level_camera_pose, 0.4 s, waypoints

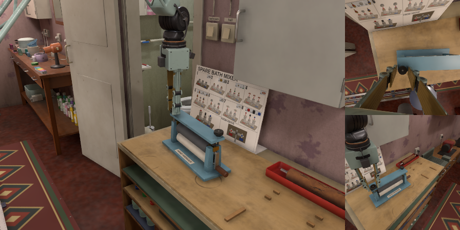R 5 406 1066, 0 100 1, 32 1 -95, 42. Base. Camera 591, 0 38 92, 100 0 0
R501601516500600501532501405042 B500500500

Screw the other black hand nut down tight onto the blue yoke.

R501602516500600500583500444042
